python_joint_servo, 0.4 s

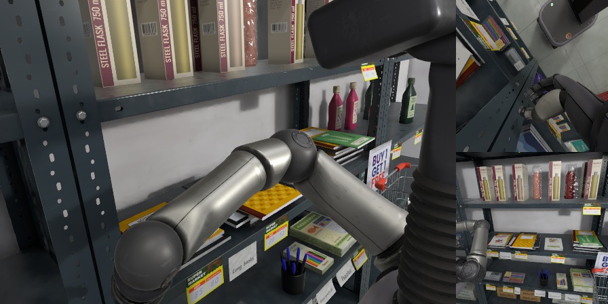R joints 125 -5 89 97 93 89 98, 403 175 100, 93 3 -36, -35 -6 -93, 27, tips 13 20 104, 18 59 105, 3 59 105, -11 60 102. Torso joints 594. Base. Camera 6 323 459, 68 -66 -32, -71 -70 -5
arm.servo_j([2.181, -0.090, 1.559, 1.688, 1.618, 1.561, 1.708])
arm.gripper.move(0.027)
arm.move_thumb(0.013, 0.020, 0.104)
arm.move_index(0.018, 0.059, 0.105)
arm.move_middle(0.003, 0.059, 0.105)
arm.move_ring(-0.011, 0.060, 0.102)
torso.move(0.594)
base.move(0.000, 0.000, 0.000)

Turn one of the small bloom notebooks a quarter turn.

arm.servo_j([2.151, 0.245, 1.500, 1.913, 1.624, 1.595, 1.147])
arm.move_index(0.018, 0.059, 0.106)
